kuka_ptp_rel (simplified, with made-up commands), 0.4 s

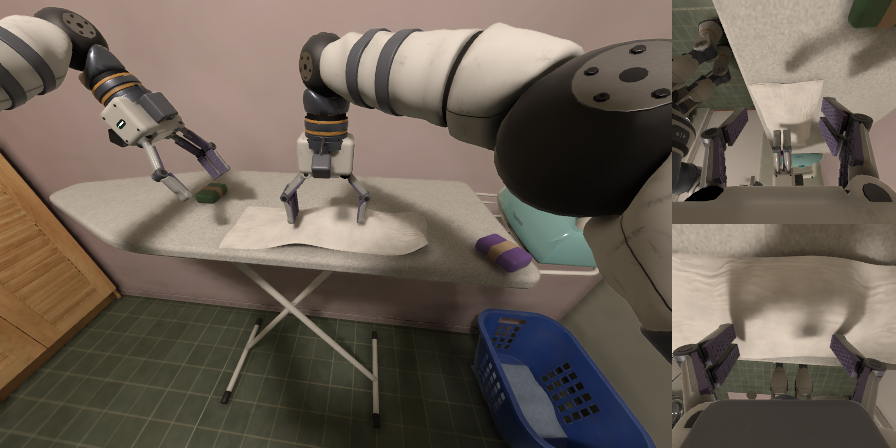R joints 139 -13 64 37 -48 -92 44, 502 49 921, 0 2 -100, 1 -100 -2, 112. L joints 138 40 78 46 -48 -103 -82, 517 277 981, -2 -50 -86, 100 -7 2, 90. Torso joints 377. Camera 154 6 1152, 82 6 -58, 7 -100 0

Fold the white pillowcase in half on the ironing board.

R: PTP_REL {A1 0.67, A2 2.24, A3 -1.18, A4 10.03, A5 -0.22, A6 5.30, A7 4.97}
